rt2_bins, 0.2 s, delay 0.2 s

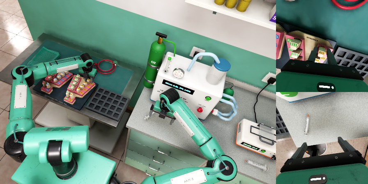R 512 -264 257, 0 0 -100, 0 -100 0, 110. L 697 300 64, -1 0 -100, 12 -99 0, 34. Camera -79 -243 1248, 57 13 -81, 36 -93 11

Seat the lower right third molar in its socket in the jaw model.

0 128 128 128 128 128 128 0 124 124 157 128 128 128 175
